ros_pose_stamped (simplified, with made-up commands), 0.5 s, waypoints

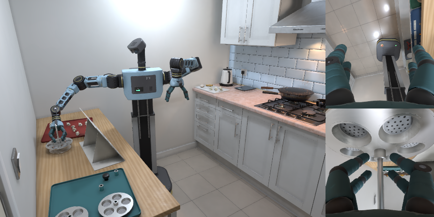R 335 -635 80, 72 13 -68, -17 99 0, 35, tips 19 -25 131, 19 25 131, -19 24 131, -19 -24 131. L 514 161 357, 0 0 -100, 0 -100 0, 112, tips 19 66 131, 19 -66 131, -19 -66 131, -19 66 131. Base. Camera 1818 -190 760, -93 18 -33, 20 98 -3
right_pose: {position: {x: 0.3351, y: -0.6347, z: 0.0799}, orientation: {x: -0.078, y: 0.914, z: 0.035, w: 0.396}}
right_gripper: {position: 0.0346}
right_thumb: {thumb_x: 0.0188, thumb_y: -0.0255, thumb_z: 0.1313}
right_index: {index_x: 0.0186, index_y: 0.0253, index_z: 0.1313}
right_middle: {middle_x: -0.0186, middle_y: 0.0242, middle_z: 0.1310}
right_ring: {ring_x: -0.0186, ring_y: -0.0242, ring_z: 0.1310}
left_pose: {position: {x: 0.5138, y: 0.1613, z: 0.3569}, orientation: {x: -1.000, y: 0.000, z: 0.001, w: 0.001}}
left_gripper: {position: 0.1117}
left_thumb: {thumb_x: 0.0186, thumb_y: 0.0661, thumb_z: 0.1310}
left_index: {index_x: 0.0186, index_y: -0.0661, index_z: 0.1310}
left_middle: {middle_x: -0.0186, middle_y: -0.0661, middle_z: 0.1310}
left_ring: {ring_x: -0.0186, ring_y: 0.0661, ring_z: 0.1310}
base: {forward: 0.0000, left: 0.0000, turn_left: 0.000}

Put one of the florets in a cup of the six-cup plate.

right_pose: {position: {x: 0.2197, y: -0.6749, z: 0.0981}, orientation: {x: -0.190, y: 0.949, z: 0.047, w: 0.247}}
right_gripper: {position: 0.0343}
right_thumb: {thumb_x: 0.0188, thumb_y: -0.0260, thumb_z: 0.1310}
right_index: {index_x: 0.0186, index_y: 0.0254, index_z: 0.1312}
right_middle: {middle_x: -0.0186, middle_y: 0.0244, middle_z: 0.1309}
right_ring: {ring_x: -0.0186, ring_y: -0.0244, ring_z: 0.1309}
left_pose: {position: {x: 0.5129, y: 0.1616, z: 0.3573}, orientation: {x: -1.000, y: 0.000, z: 0.001, w: 0.001}}
base: {forward: 0.0001, left: 0.0000, turn_left: 0.000}
